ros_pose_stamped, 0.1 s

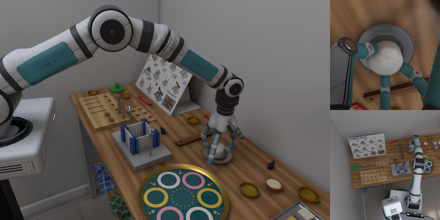R 739 -7 866, 0 0 -100, -49 87 0, 49, tips 0 -31 146, 107 -35 134, 20 28 146, -19 27 147, -107 -35 135. Base. Camera 340 -638 1416, 24 84 -49, 96 -26 3
pose: {position: {x: 0.7386, y: -0.0069, z: 0.8662}, orientation: {x: -0.256, y: 0.967, z: -0.001, w: 0.000}}
gripper: {position: 0.0490}
thumb: {thumb_x: 0.0000, thumb_y: -0.0308, thumb_z: 0.1463}
index: {index_x: 0.1070, index_y: -0.0349, index_z: 0.1339}
middle: {middle_x: 0.0200, middle_y: 0.0275, middle_z: 0.1460}
ring: {ring_x: -0.0188, ring_y: 0.0268, ring_z: 0.1466}
little: {little_x: -0.1068, little_y: -0.0349, little_z: 0.1346}
base: {forward: 0.0000, left: 0.0000, turn_left: 0.000}

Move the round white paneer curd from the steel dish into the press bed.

pose: {position: {x: 0.7387, y: -0.0063, z: 0.8711}, orientation: {x: -0.256, y: 0.967, z: -0.001, w: 0.000}}
gripper: {position: 0.0336}
thumb: {thumb_x: 0.0000, thumb_y: -0.0245, thumb_z: 0.1440}
index: {index_x: 0.1010, index_y: -0.0329, index_z: 0.1389}
middle: {middle_x: 0.0173, middle_y: 0.0237, middle_z: 0.1445}
ring: {ring_x: -0.0162, ring_y: 0.0209, ring_z: 0.1447}
little: {little_x: -0.1008, little_y: -0.0329, little_z: 0.1396}
base: {forward: 0.0000, left: -0.0001, turn_left: 0.000}
